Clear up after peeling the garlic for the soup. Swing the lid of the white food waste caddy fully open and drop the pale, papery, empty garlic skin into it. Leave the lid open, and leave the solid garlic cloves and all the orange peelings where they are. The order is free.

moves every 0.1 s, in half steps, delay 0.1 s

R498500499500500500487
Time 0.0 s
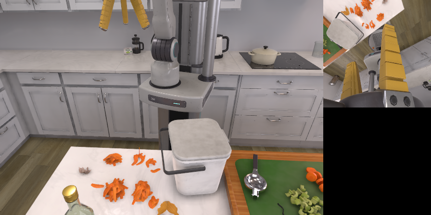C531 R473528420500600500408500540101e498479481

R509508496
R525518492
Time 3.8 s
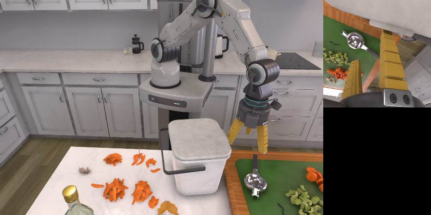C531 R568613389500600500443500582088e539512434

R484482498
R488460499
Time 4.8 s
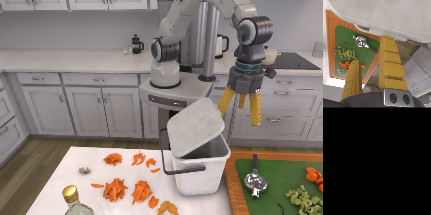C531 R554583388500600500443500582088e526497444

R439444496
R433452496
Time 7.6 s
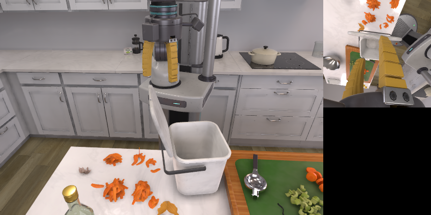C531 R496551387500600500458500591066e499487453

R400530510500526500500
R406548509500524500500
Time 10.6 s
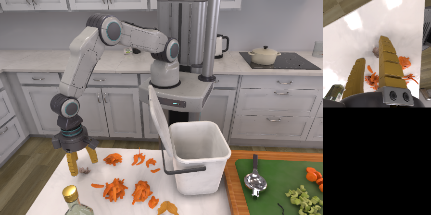C531 R427640392500600500520500598066e455531429

R502528501500502500460
R500518500500500500460
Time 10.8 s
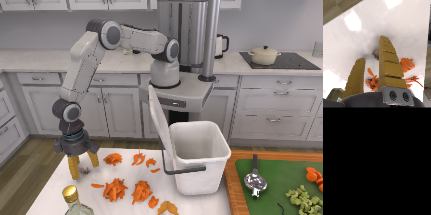C531 R428644392500600500522500597066e455535428

R500508500500500500460
R499502502
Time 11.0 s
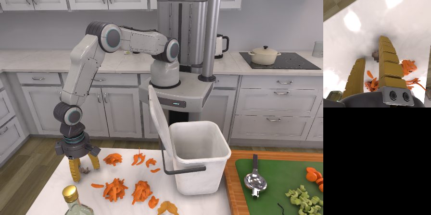C531 R428646392500600500522499597065e454536427

R499502502500500500460
R499502502500500500460
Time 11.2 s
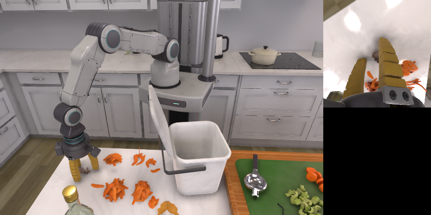C531 R428646392500600500522500597056e455536427

R501502504500500500460
R500502506500502500460
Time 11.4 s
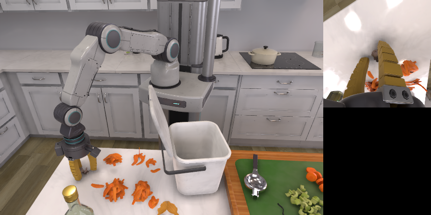C531 R428646391500600500522500598041e455536427

hold
hold
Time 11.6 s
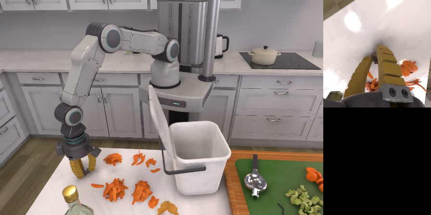C531 R428646392500600500523500597019e454536427

R500498500
hold
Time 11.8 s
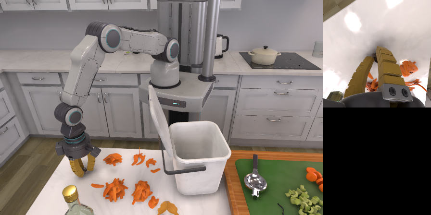C531 R428646392500600500523500597017e454536427

R500498500
R500496500
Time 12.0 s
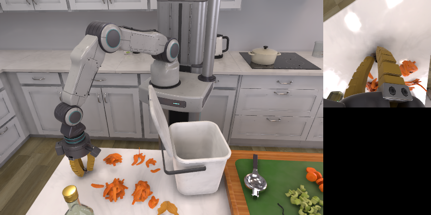C531 R428646392500600500523500597015e455535427

R500494500
R500478500
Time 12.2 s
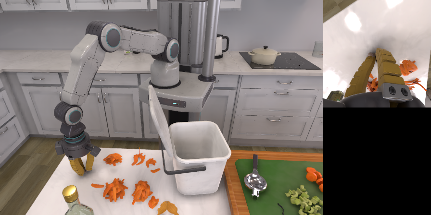C531 R428645392500600500523500597007e455535428

R500460500
R499444502
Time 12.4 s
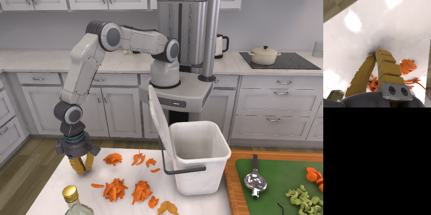C531 R428643392500600500523500597006e455532428

R499436502
R500440500
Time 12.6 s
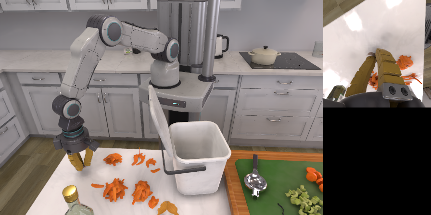C531 R428636392500600500523500597006e457527430

R500452500
R500472500
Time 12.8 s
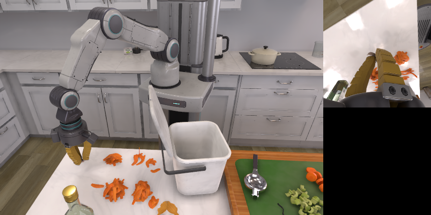C531 R428631392500600500523500597006e457525431

hold
hold
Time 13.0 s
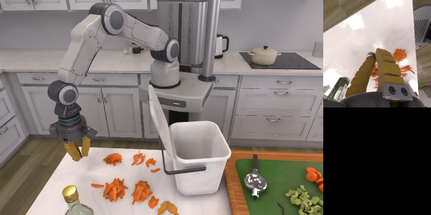C531 R428628392500600500523500597006e458523432

hold
hold
hold
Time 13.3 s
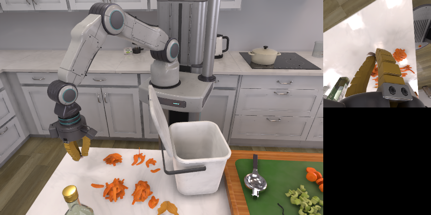C531 R428628392500600500523500597006e458523432

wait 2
R512482501
R525460501500502500500
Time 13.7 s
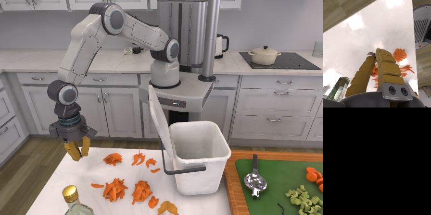C531 R428628392500600500523500597006e458523432

R540434499500504500500
R551420497500504500500
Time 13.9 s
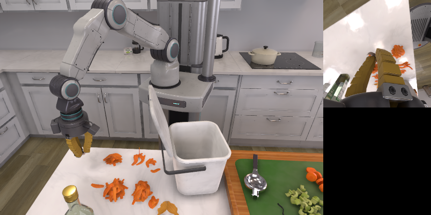C531 R433620392500600500524500597006e462516434

R555412497500504500500
R557410497500506500500
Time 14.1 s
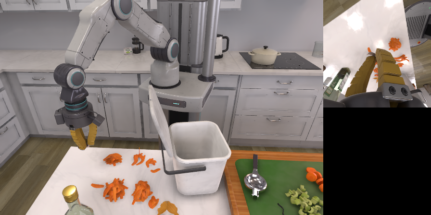C531 R437613391499600499525501597006e465513435

R557408497500506500500
R557408497500504500500
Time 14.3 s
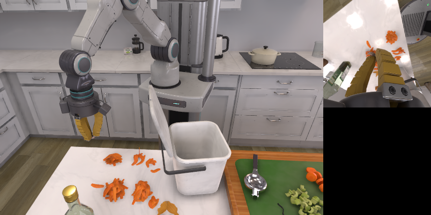C531 R445601391499600499528502596006e473503440

R557410497501504498500
R555410497500504500500
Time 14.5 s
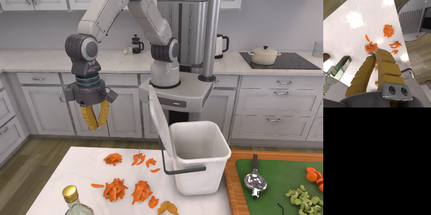C531 R451591391499600499530502596006e478498443

R555408497500504500500
R555408497500504500500
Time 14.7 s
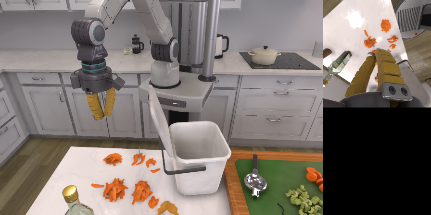C531 R456583390499600498531502595006e481496445

R557410497
R557410495500502500500
